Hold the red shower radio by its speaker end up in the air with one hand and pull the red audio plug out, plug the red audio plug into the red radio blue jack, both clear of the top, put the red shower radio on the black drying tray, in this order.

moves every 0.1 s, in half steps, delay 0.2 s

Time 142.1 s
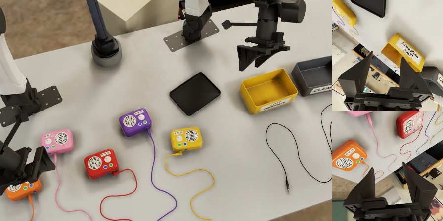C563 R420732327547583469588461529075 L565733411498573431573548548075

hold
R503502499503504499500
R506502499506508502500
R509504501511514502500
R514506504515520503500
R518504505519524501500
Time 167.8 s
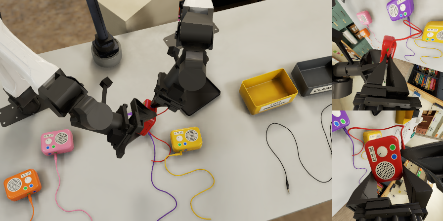C563 R492712356586551499545424546065 L490710365444573461583549472007

R541288593500454425500 L472574474505508496500
R546316572497464433500 L477560477504506498500
R543350551496472445500 L483544479502504497500
R535384533496482456500 L488532482499504497500
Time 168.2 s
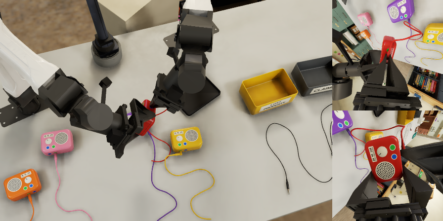C563 R490714356584554498549425545065 L490709366443573462582550472007

R528418516495488468500 L494516487498502499500
R519448503495496479500 L501504491497500498500
R516452501493496481500 L501502491
R517452499
hold
R518452502493496481500
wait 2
R516456501 L500504493498500499529
R516460501494496484500 L500502493
R516464501494496487500 L502492497496500499500
R513468502 L507478500493500500500
R512472501497496491500 L515462510
R511476502 L528448519
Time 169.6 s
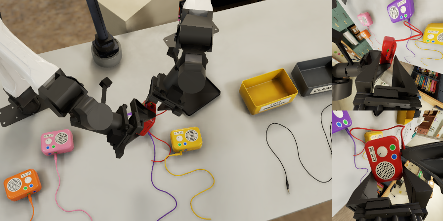C563 R490714356584554498548425546065 L491709366443573462582550472036

R513482509502500497500 L553434528494496501500
R517488514506504502500 L571432533494490501500
R523492523509508508500 L592452535497482501500
R531496526512510511500 L608476534500474500500
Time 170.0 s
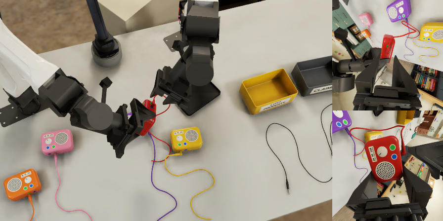C563 R491714356584554498549425545065 L496703369444573461583549473036

R537498532516514516500 L615490534502468501500
R539502536519516518500 L610496540502466501500
R540502541520516521500 L600498545499468502500
R541504542520518521500 L591498547499470502500
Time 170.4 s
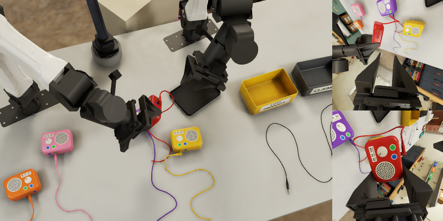C563 R495718362575566497563429533065 L519698375453573450587549490036

R541504542520518521500 L577498547499472502500
R541506542522518522500 L565498543500476500500
R540506544522518522500 L554500541500480500500
R542508545522518522500 L544498535497482501500
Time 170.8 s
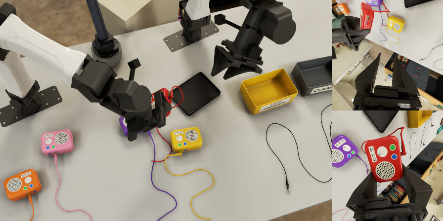C563 R500722370562579499578439516065 L537698383465573441587549508036

R541508547522518522500 L532500528499486502500
R543508548523518523500 L523498523499490502500
R540508548523518523500 L513498513
R540510548523518523500
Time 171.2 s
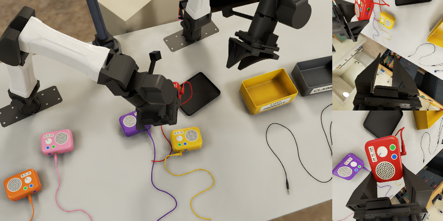C563 R506726378546589504589454498065 L546698389472573438586548518036

R538510547523518520500
R535512545521516519500
R533520541521514519500
R529532539520512516500
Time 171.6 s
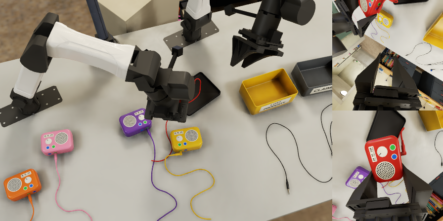C563 R512730386531594512594471481065 L547698389473573437585548519036

R527540535517510514500
R524540533514508512500
R523534527513508509500
R519526525513506506500
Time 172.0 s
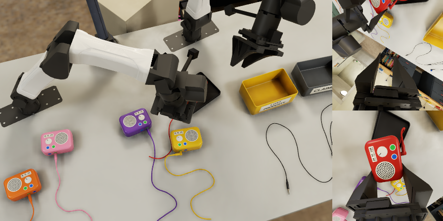C563 R516738392520596519595486471065 L547698389473573437585548519036

R517518521512504503500
R515512520509504501500
hold
hold
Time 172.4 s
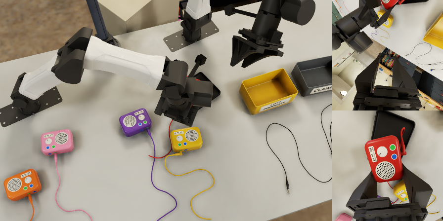C563 R518745395515596523594494467065 L547698389473573437585548519036

hold
R523498520
R535502531507498497500
R542506535508498496500
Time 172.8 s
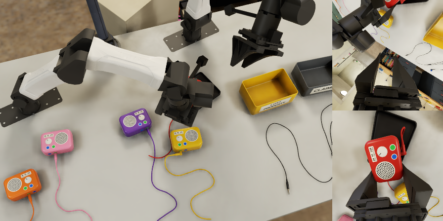C563 R518746395514596523594495466065 L547698389473573437585548519036

R538506533
R527512525
R518522517
R509534511
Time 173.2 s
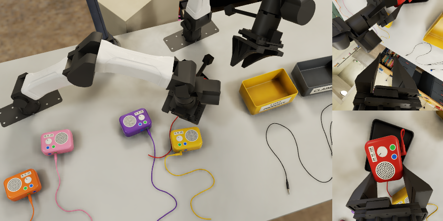C563 R523749399514596525594495466065 L547698389473573437585548519036

R505544511
R502538511
R500532507
hold
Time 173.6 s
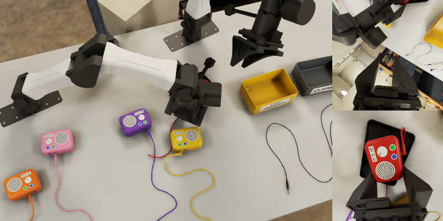C563 R525754400516595525594493466065 L547698389473573437585548519036

R489532502
R489532502499500509500
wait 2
R489532502499500509510
R492526502500500507500
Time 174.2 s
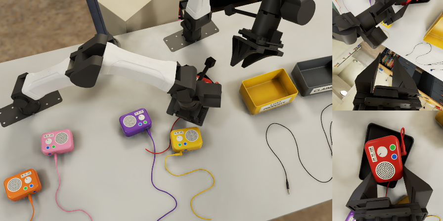C563 R527754401519594527594491467065 L547698389473573437585548519036

R494512501499500504500
R497492501498500503500
R498464496497500501500
R500438493
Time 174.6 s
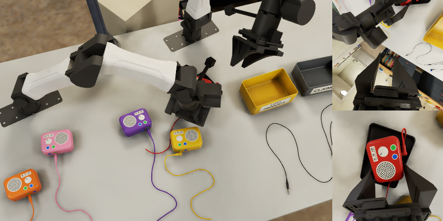C563 R527754401519594528594491467075 L547698389473573437585548519036

R498422492
R499414487500500500500
R497422483
R495442482500502500500
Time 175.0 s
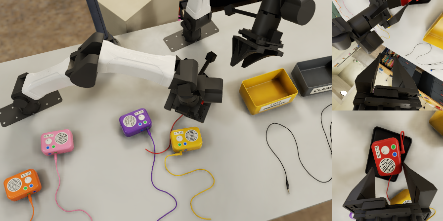C563 R526745400518595527594492466075 L547698389473573437585548519036

R493474486
R496498492
R498510496
hold
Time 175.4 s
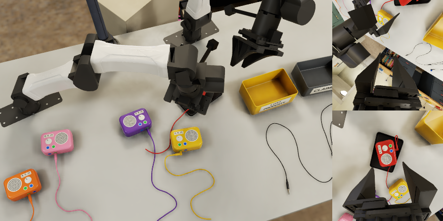C563 R526731398520594527593490466075 L547698389473573437585548519036

hold
hold
hold
hold
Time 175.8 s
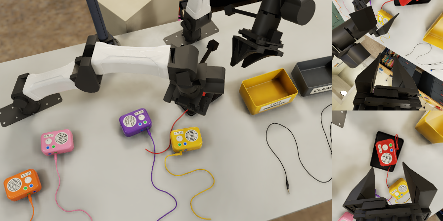C563 R525731398519594527593491466075 L547698389473573437585548519036

hold
hold
hold
hold
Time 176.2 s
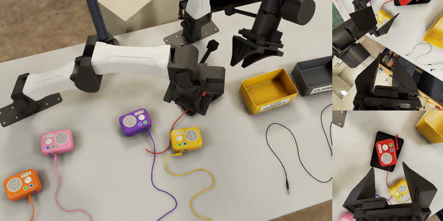C563 R525731398519594527593491466075 L547698389473573437585548519036

hold
hold
hold
hold
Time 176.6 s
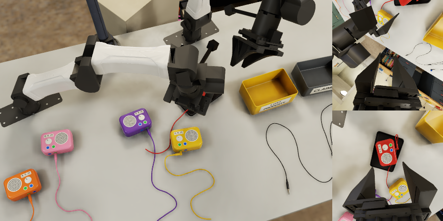C563 R525731398519594527593491466075 L547698389473573437585548519036

done
